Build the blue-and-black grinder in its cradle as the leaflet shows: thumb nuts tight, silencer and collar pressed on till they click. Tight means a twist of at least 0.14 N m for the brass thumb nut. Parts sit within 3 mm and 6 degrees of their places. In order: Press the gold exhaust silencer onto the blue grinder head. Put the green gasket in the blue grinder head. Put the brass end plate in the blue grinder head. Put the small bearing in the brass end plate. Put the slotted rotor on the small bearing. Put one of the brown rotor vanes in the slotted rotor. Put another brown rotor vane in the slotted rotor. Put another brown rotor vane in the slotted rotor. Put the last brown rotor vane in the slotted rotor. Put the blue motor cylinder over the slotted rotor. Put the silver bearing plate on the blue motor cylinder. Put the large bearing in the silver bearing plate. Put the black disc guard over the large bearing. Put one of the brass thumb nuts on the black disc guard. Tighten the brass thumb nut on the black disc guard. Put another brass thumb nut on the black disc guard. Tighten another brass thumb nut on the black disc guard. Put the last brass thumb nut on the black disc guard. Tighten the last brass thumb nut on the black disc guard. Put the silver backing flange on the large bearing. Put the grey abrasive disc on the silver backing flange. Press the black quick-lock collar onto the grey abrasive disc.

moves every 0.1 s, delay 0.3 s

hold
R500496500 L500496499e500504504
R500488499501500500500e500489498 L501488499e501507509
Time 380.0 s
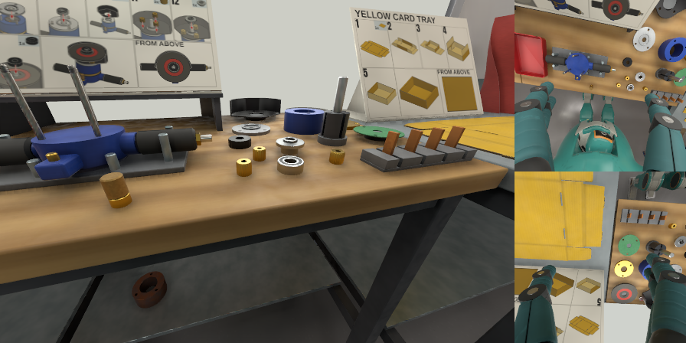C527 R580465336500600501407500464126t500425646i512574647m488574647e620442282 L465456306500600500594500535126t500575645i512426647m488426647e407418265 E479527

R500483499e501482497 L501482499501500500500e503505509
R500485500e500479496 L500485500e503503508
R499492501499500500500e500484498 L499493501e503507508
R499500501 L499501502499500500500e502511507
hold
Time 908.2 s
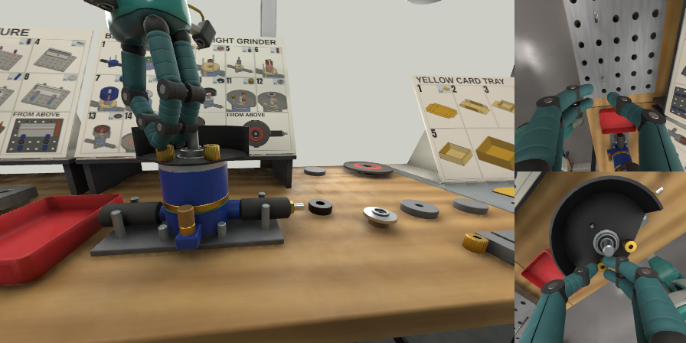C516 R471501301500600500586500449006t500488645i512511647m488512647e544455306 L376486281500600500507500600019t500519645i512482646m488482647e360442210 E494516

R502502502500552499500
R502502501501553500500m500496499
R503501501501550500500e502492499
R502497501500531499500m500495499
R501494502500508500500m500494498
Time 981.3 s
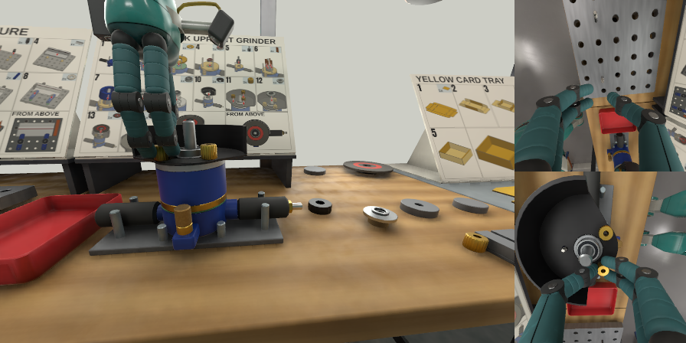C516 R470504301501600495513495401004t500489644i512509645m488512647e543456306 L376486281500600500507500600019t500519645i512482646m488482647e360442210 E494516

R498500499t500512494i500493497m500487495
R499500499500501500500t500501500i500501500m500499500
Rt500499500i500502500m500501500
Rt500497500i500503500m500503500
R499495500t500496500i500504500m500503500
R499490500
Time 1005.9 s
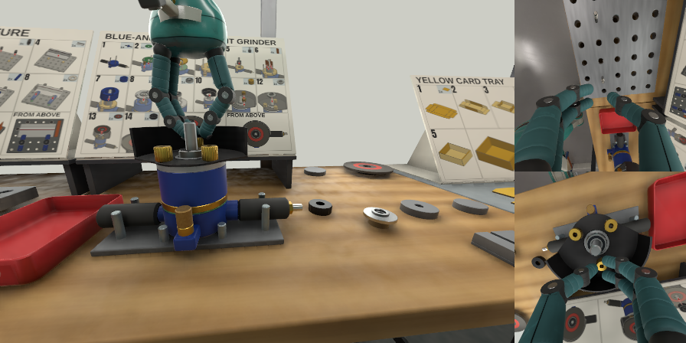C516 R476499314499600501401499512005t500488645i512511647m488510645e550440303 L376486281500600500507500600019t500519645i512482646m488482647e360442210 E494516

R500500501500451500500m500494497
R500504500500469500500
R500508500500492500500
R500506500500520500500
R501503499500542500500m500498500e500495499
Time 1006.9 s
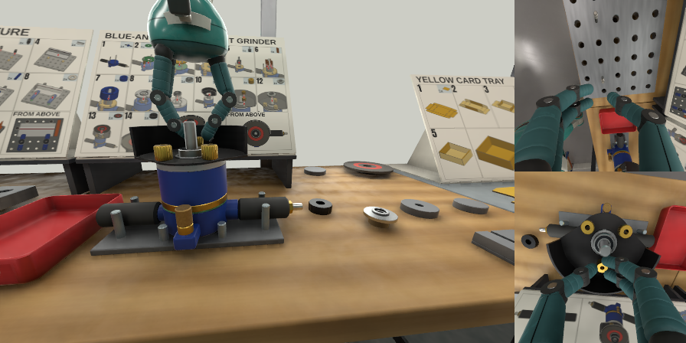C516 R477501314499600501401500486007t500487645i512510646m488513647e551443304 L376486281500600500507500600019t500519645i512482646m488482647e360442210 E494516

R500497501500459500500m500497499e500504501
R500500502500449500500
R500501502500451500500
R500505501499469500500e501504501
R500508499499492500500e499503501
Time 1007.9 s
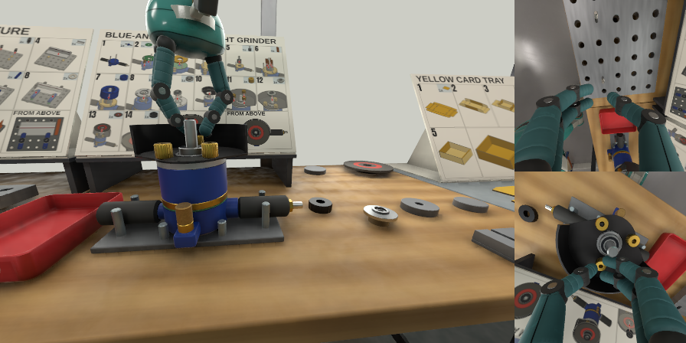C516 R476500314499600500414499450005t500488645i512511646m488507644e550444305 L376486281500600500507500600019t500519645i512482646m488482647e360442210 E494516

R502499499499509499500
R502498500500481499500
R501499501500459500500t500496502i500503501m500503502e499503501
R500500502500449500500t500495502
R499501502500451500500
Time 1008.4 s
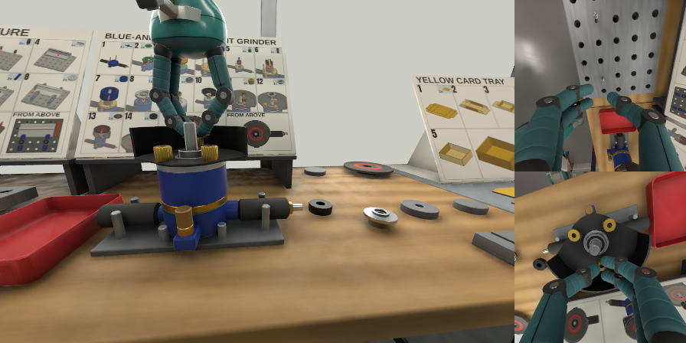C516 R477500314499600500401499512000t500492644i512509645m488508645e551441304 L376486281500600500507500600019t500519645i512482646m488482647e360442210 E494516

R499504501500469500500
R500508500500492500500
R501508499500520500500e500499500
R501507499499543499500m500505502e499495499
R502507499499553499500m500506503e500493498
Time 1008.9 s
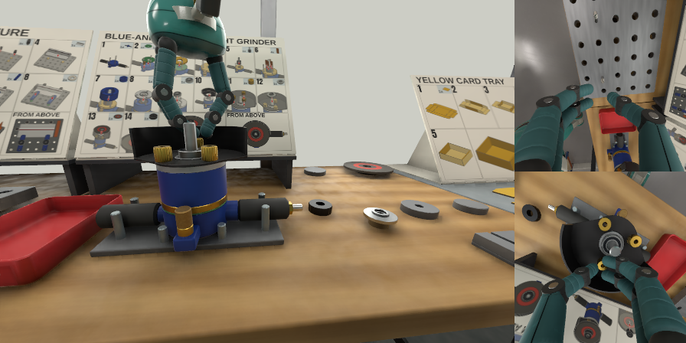C516 R477500314500600500420500440004t500489645i512511646m488508645e550445305 L376486281500600500507500600019t500519645i512482646m488482647e360442210 E494516

R502506499500550499500m500507504
R502502499500532499500m500508505
R501499500499509499500m500508505
R501499501499481499500
R500500502499459500500m500507504
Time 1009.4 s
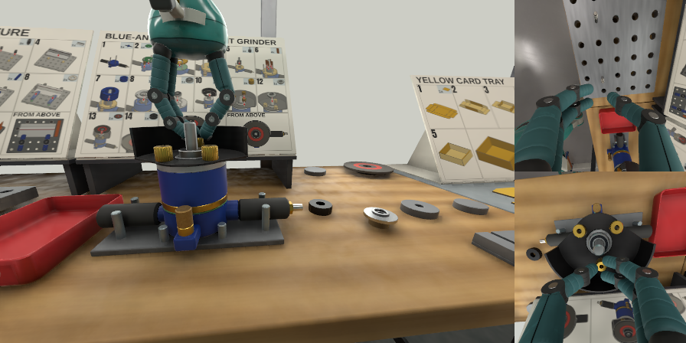C516 R476500314499600501400499503004t500488645i512511646m488508644e551441304 L376486281500600500507500600019t500519645i512482646m488482647e360442210 E494516

R499501501499449500500e501508502
R500501501500451500500m500501500
R500503501500469500500m500496498
R500507501500493500500m500495497
R500506500500520500500e502497499
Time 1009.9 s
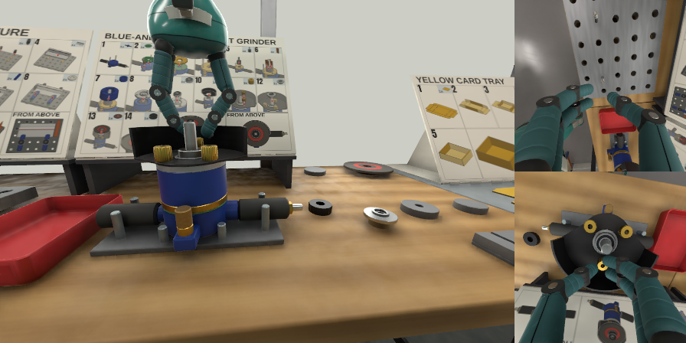C516 R477500314500600499407500463008t500488645i512511646m488516649e550444304 L376486281500600500507500600019t500519645i512482646m488482647e360442210 E494516

R501503498500542500500e501491498
R501502498500552499500i500500501m500497499
R500502499500550499500m500496499
R500496499501531500500
R501493500500508500500i500499500m500494498
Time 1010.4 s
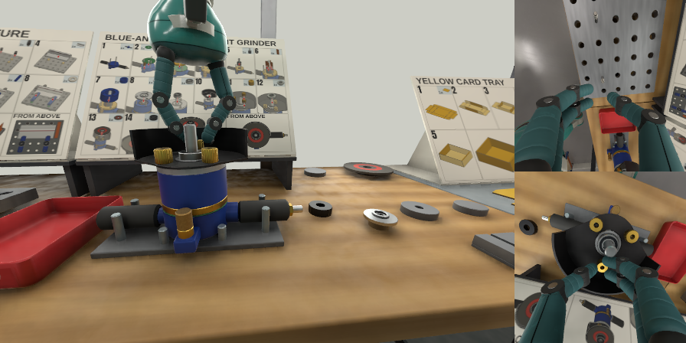C516 R477501314500600500406500467008t500487646i512511646m488513647e551444304 L376487281500600500507500600019t500519645i512482646m488482647e360442210 E494516

R501494501500480500500
R500498501500458500500e500504501
R499500501500448500500
R500500501499450500500
R500500501499469500500m500501500
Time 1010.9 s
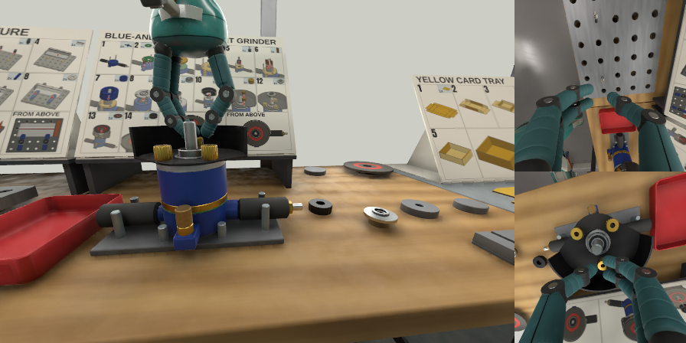C516 R477499314500600500400500501007t500488646i512511647m488511647e550442304 L376486281500600500507500600019t500519645i512482646m488482647e360442210 E494516

R500500501500489500500m500502501
hold
Rm500502501
R500501500
R500504500m500502501
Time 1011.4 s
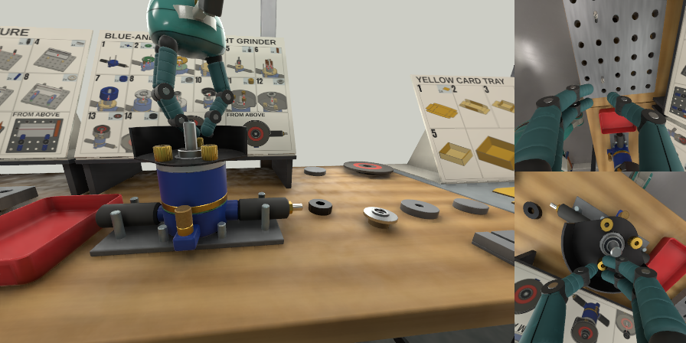C516 R477499314500600500421500439005t500488646i512511647m488509646e550445305 L376486281500600500507500600019t500519645i512482646m488482647e360442210 E494516

R500508499500504500500
R501508499500522500500e502496499
R502507499500542499500m500505503
R502507499500552499500
R501506499499550499500m500506504
R502503499499532499500
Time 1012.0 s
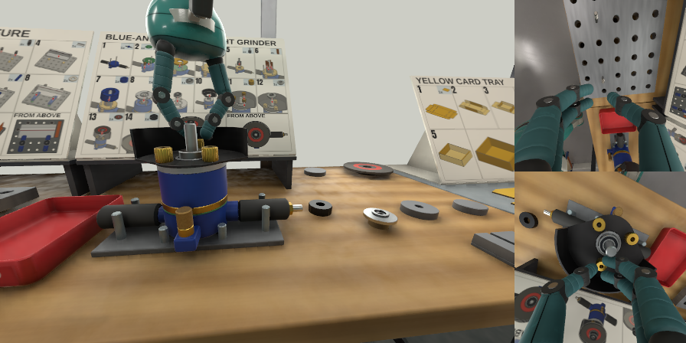C516 R476500314499600501409500458005t500488646i512511647m488508645e551445305 L376487281500600500507500600019t500519645i512482646m488482647e360442210 E494516

R502499500499509499500m500507504
R501499501499481499500m500507504e499499500
R500501502500458500500
R499501501500448500500m500505502
R500500501500451500500m500498499e498507502
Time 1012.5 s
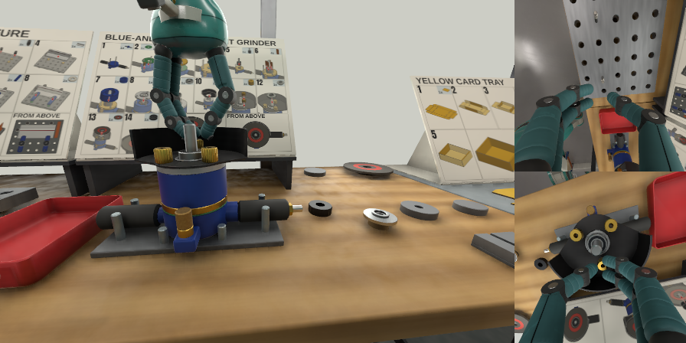C516 R477500314500600500400500508006t500488646i512511647m488511647e551442304 L376487281500600500507500600019t500519645i512482646m488482647e360442210 E494516

R500504501500469500500m500496498
R500508501500492500500m500496498
R500506499500520500500
R501503499500543500500m500498499e501495499
R501503499500552500500m500497499
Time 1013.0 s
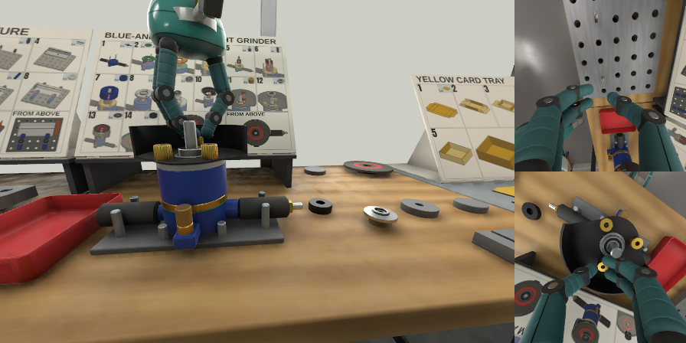C516 R477500314500600500420500439007t500488646i512511647m488513648e550445305 L376486281500600500507500600019t500519645i512482646m488482647e360442210 E494516

R501502498500550499500i500501500e499491498
R500498499500532499500
R500495500500509500500m500496498
R501495501500481500500m500495498
R501497501500459500500
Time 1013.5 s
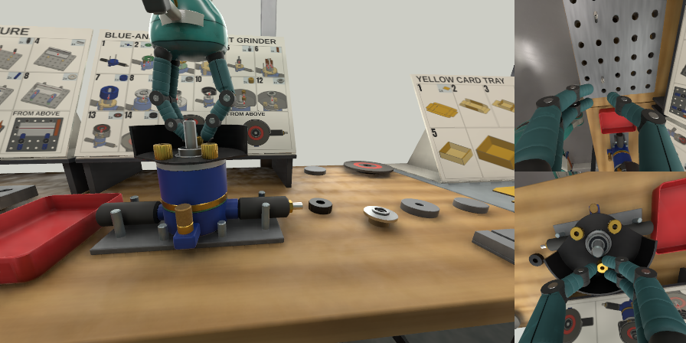C516 R477501314500600500400500509008t500487646i512511647m488513647e550442304 L376486281500600500507500600019t500519645i512482646m488482647e360442210 E494516

R500500501499449500500m500498499e500508502
R500501502500451500500m500501500
R499504502500469501500m500502501
R500508500500492500500
R501507499500520499500m500503502e499499500
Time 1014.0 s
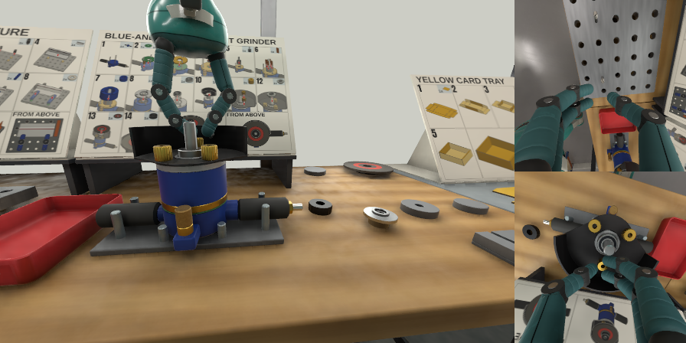C516 R477499314500600500411500455005t500488646i512511647m488509645e550444305 L376486281500600500507500600019t500519645i512482646m488482647e360442210 E494516

R501507499500542499500m500504503e499495499
R502507499499552499500m500505504e501493498
R502505499499551499500m500507505
R502502499499533499500m500507505
R502500500500509499500m500507504
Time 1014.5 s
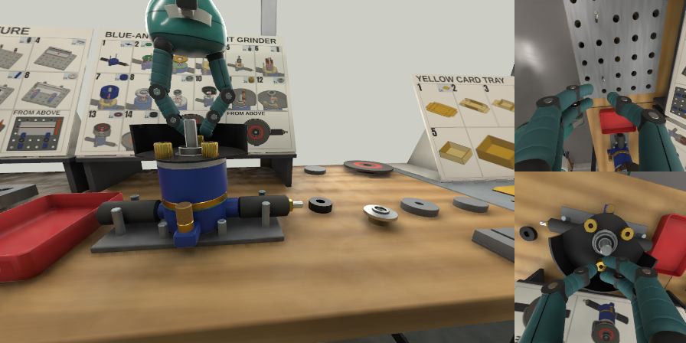C516 R476499314499600501403499476004t500488646i512511647m488507644e551443305 L376486281500600500507500600019t500519645i512482646m488482647e360442211 E494516

R501500501500481499500m500507504
R500500502499459500500m500507503
R499501502499449500500e498507502
R499502501500451500500
R500504500500469500500m500499499
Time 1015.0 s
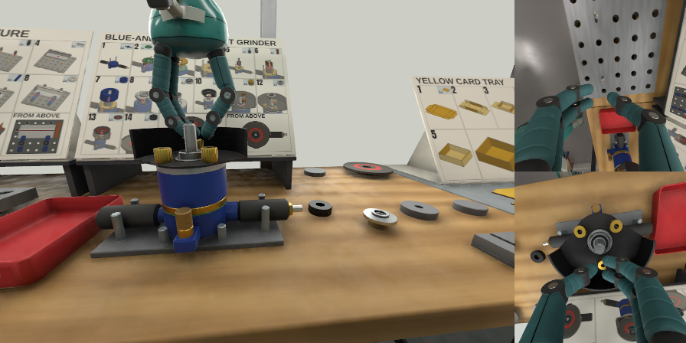C516 R477500314500600500400500491006t500488646i512511647m488510647e551443304 L376487281500600500507500600019t500519645i512482646m488482647e360442210 E494516

R500506500500492500500m500496498
R500506499500520500500
R501503499500542500500m500496498e500495499
R501502499500552500500
R500501498500551499500m500496498
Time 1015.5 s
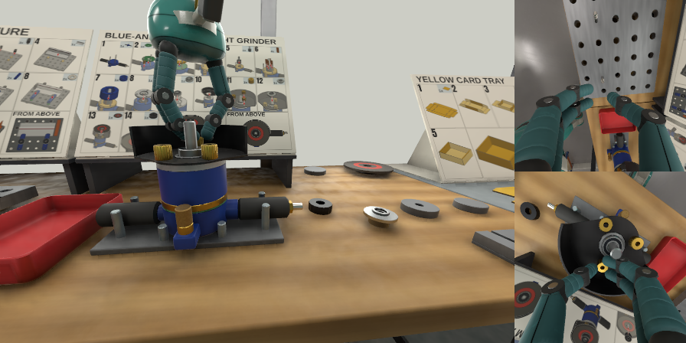C516 R477501314500600500420500440008t500488646i512511647m488514648e550446305 L376486281500600500507500600019t500519645i512482646m488482647e360442210 E494516

R500497499500532499500m500495498e499492498
R501494500500508500500i500499500
R501494501500480501500m500494498
R500498501500458501500
R500500501500448500500e498507502
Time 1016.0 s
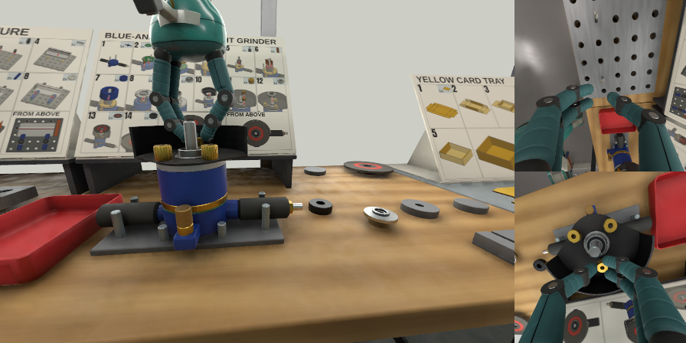C516 R477500314500600500401500514008t500487646i512511647m488512647e550442304 L376486281500600500507500600019t500519645i512482646m488482647e360442210 E494516

R500501502500450500500m500500499
R499504501500469500500i500501500m500502501
R500507500500493500500m500503501
R500507499500520500500e501497499
R501506499500542499500m500506503 Le500499500
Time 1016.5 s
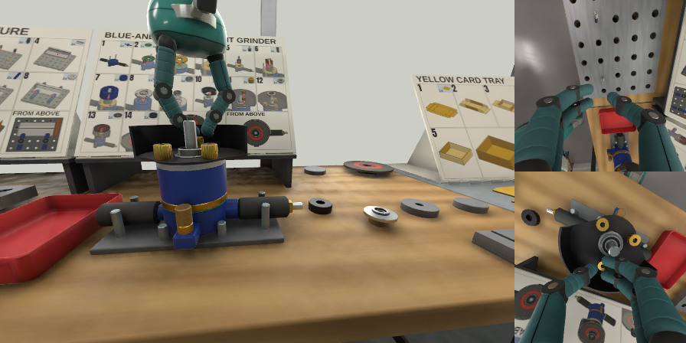C516 R477499314500600500415500447004t500488646i512510647m488508645e551445305 L376486281500600500507500600019t500519645i512482646m488482647e360442210 E494516

R501506499500552499500m500507504
R502505499499551499500m500508505e499495499
R502502500499533499500m500509505
R501499500499509499500m500509505
R501499501500481500500
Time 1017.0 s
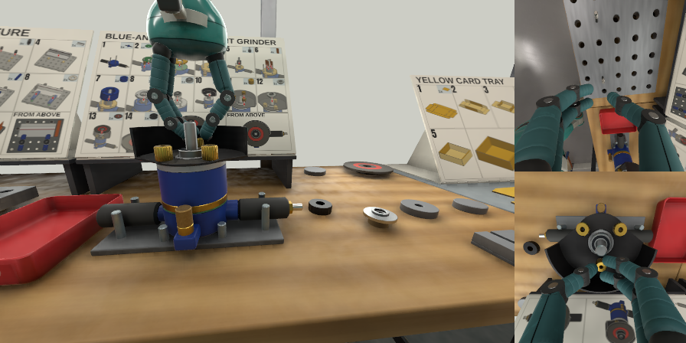C516 R476500314499600501400499495004t500488646i512511647m488507644e551444305 L376486281500600500507500600019t500519645i512482646m488482647e360442210 E494516

R500500502500459500500m500508504
R500501502500449500500m500502501e498507502
R499500502500451500500m500497498
R500504501500469500500m500495497
R500508500500492500500
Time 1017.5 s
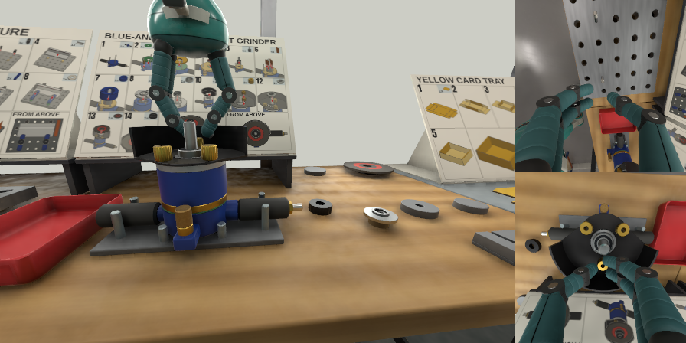C516 R477499314500600500404500473009t500488646i512511647m488516649e551444304 L376486281500600500507500600019t500519645i512482646m488482647e360442210 E494516

R500506499500520500500
R501503499500542500500m500498500e500495499
R501502499500552499500
R501501498500550499500e499492498
R500498499500532500500m500496499
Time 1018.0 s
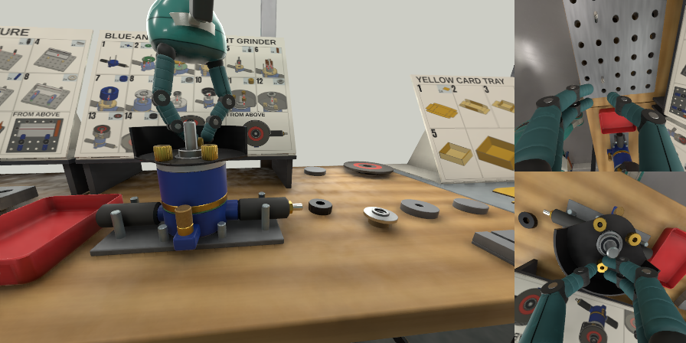C516 R477501314500600500413500450007t500487646i512511646m488513647e550446305 L376486281500600500507500600019t500519645i512482646m488482647e360442210 E494516

R501494500500509500500
R501495501500481500500t500501500
R500498501500459500500e500504501
R500500501499449500500
R499500501499450500500i500499500
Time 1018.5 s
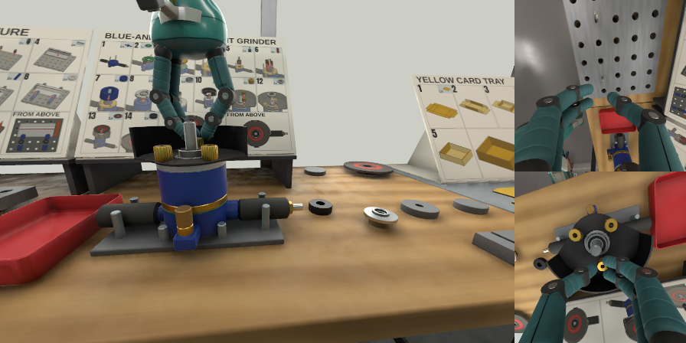C516 R477500314500600500400500508007t500488646i512511646m488511647e550443304 L376486281500600500507500600019t500519645i512482646m488482647e360442210 E494516

R500501500500469500500
R500500500500489500500m500501500
hold
Rm500502501
hold
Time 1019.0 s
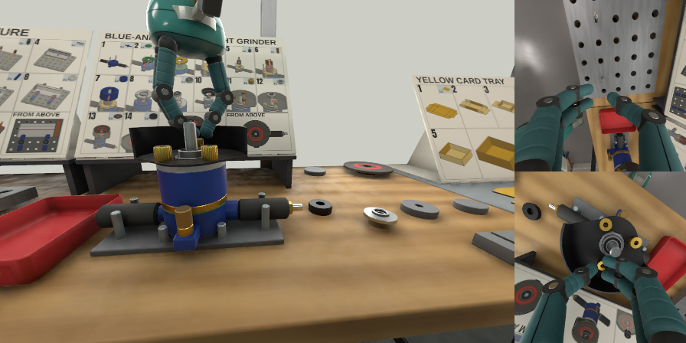C516 R477500314500600500420500439005t500488646i512511647m488509646e550446305 L376486281500600500507500600019t500519645i512482646m488482647e360442210 E494516

hold
Rm500502501
R499500501
hold
Rm500502500
Rm500501500
hold
R500503500
R500507500e501500500
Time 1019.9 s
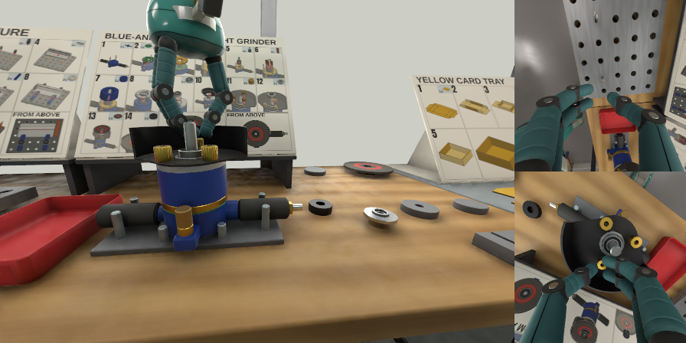C516 R476499315500600500421500439006t500488646i512511646m488511647e550446305 L376486281500600500507500600019t500519645i512482646m488482647e360442210 E494516

R501508500500512500500e501499500
R501504499500533500500m500499500e501495499
R501503499500548500500
R500503498500553499500i500501501
R500501499500542499500
R500496499500520500500m500498499
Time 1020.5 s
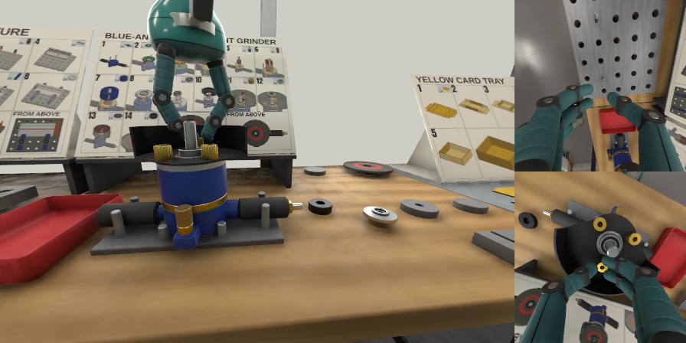C516 R476501314500600500409500458007t500488646i512510646m488512647e550445305 L376486281500600500507500600019t500519645i512482646m488482647e360442210 E494516

R501495500500494500500t500501499i500502501
R501496501500468500500i500501500m500498499e500500500
R500499502500452500500e499504501
R499500502500448500500i500500499
R499503501500459500500m500501500
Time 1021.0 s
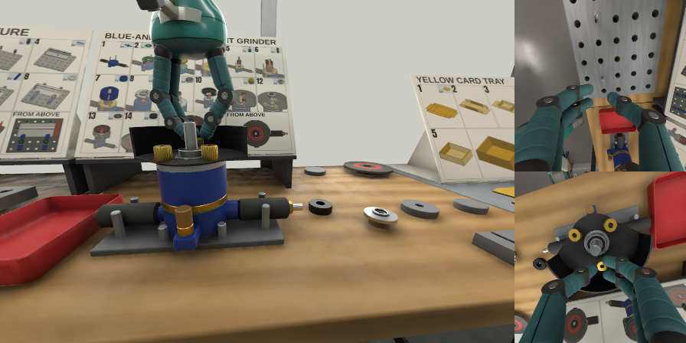C516 R477500314500600500400500507006t500488646i512511647m488511646e551443304 L376486281500600500507500600019t500519645i512482646m488482647e360442210 E494516

R500506500500480500500
R500507500500507500500
R501504499500533500500e501495499
R501503498500548500500i500500501e501491498
R500502499500553499500
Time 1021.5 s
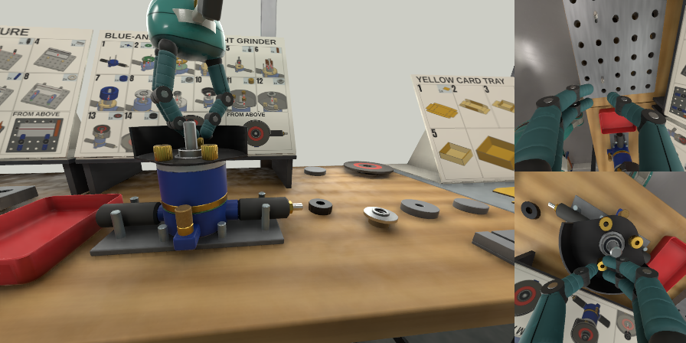C516 R477501314500600500421500439006t500488645i512511646m488511646e550447305 L376486281500600500507500600019t500519645i512482646m488482647e360442210 E494516

R500500499500542499500m500498500
R500496499500522500500t500501500
R501494500500495500500
R501496501500468500500m500498500e501500500
R500499502500452500500e499504501
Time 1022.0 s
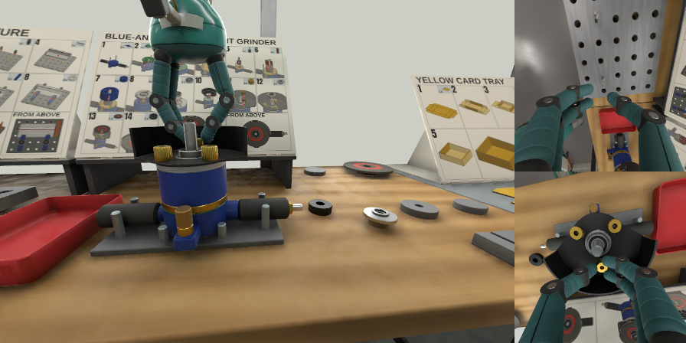C516 R476501314500600500400500508007t500487645i512511646m488512646e550444305 L376486281500600500507500600019t500519645i512482646m488482647e360442210 E494516

R499500502499448500500
R499503501499459500500
R500507501500480501500m500501500
R500507500500506500500
R501504499500533500500e501495499
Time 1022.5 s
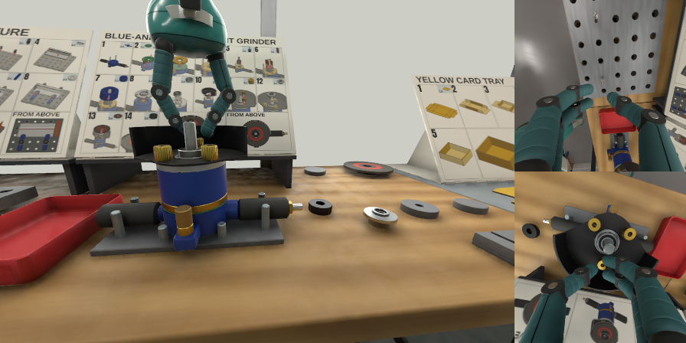C516 R477499314500600500411500454006t500488645i512511647m488510647e550445305 L376486281500600500507500600019t500519645i512482646m488482647e360442210 E494516

R501503498500549499500e502492498
R501503498500554499500
R500501499500542499500m500499500
R500496500500521500500
R500495500500495500500m500498500
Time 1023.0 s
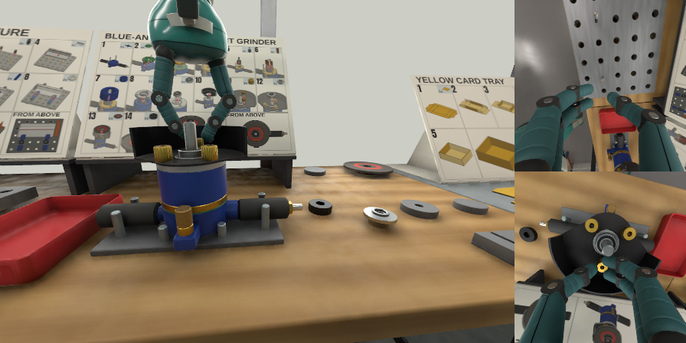C516 R477501314500600500403500476007t500488645i512511647m488512647e550445305 L376486281500600500507500600019t500519645i512482646m488482647e360442210 E494516

R501496501500469500500e501500500
R500499502500452500500e499504501
R499500502500447500500
R499503501500459500500
R500506501500480500500
